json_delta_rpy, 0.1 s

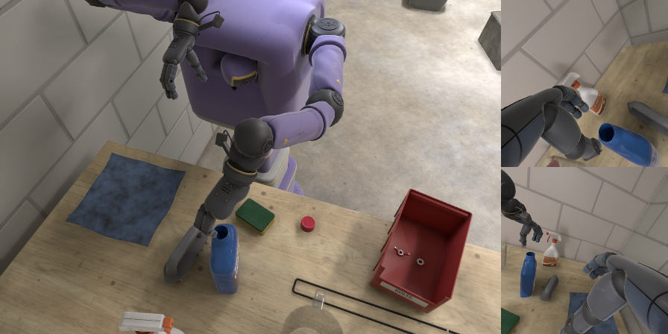R 420 15 395, 25 30 -92, 94 -31 15, 83, tips 17 -11 104, 26 92 107, 7 92 107. L 680 229 311, 0 0 -100, -97 25 0, 48, tips 17 -11 106, 26 -75 107, 7 -75 107. Camera 982 459 980, -54 -27 -80, -41 91 -3

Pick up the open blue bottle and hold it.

{"right": {"position": {"x": 1.6, "y": -6.7, "z": -3.7}, "rotation": {"roll": 2.6, "pitch": -1.6, "yaw": -2.4}}, "left": {"grip": 0.67}}
